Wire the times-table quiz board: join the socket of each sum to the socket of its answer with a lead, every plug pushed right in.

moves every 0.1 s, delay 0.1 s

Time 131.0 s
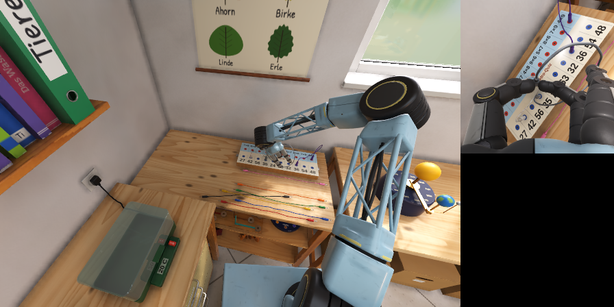C547 R571695446548573548534535413005t500484658i530600675m500512660r470600674e601569351

R546523521485510488500r500497501
R539529522486510491500
R528534521488510493500r500496501
R517534518492509496500
R508530513496506498500
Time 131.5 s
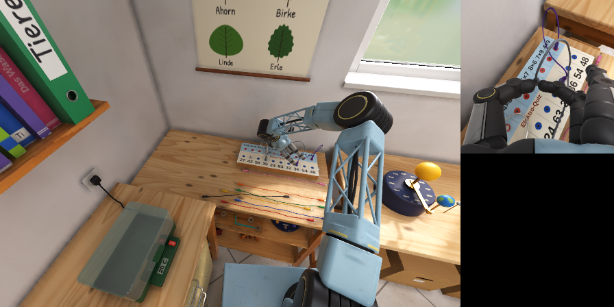C547 R593706456567571521524506403005t500484658i530600675m500512661r470596676e595586364

R504520507498502499500
hold
R500503500
R499501500501500500500
hold
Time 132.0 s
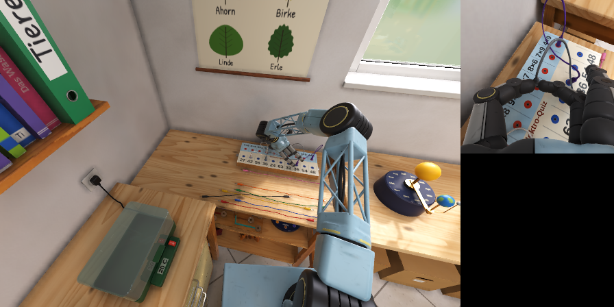C547 R596715460569571514519501402005t500484658i530600675m500512661r470595676e592596369

hold
Ri500509494r500510495
Ri500514492r500514493
Ri500513491r500514492
Ri500513491r500513491
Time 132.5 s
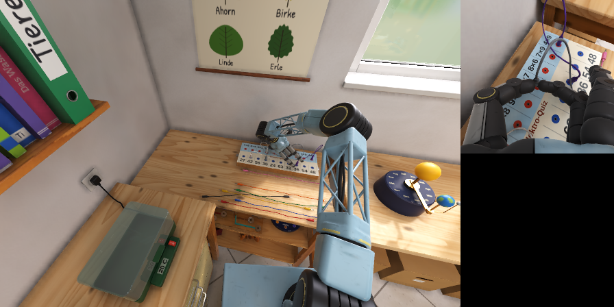C547 R595715460569571515519501402005t500484658i530607670m500512661r470603672e592597369

Ri500512490r500513491
Ri500511491r500510493
Ri500505496r500507495
Ri500505496r500506495
hold
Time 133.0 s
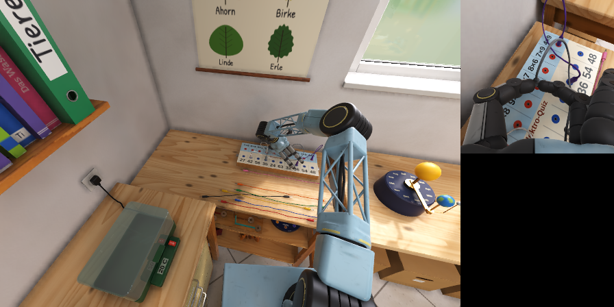C547 R595715460569571515519501402005t500484658i530624658m500512661r470620660e592597369

hold
R500501500499500500500
R500502500498500499500
R500503500497500499500
R499503500497500499500
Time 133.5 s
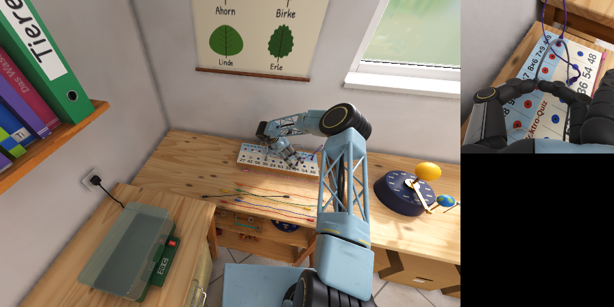C547 R595716460570570514519500402005t500484658i530624657m500512661r470624657e592597369

R500504500498500499500
R500504500
R500504500
R500503500
R500503500
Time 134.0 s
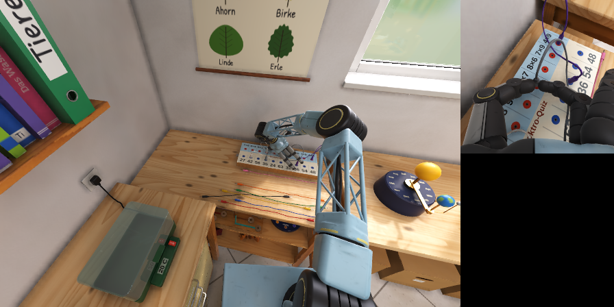C547 R595718460570570511519497402005t500484658i530624657m500512661r470624657e590600370

R500503500
R500503499
R500502499
R500501499
R501502499
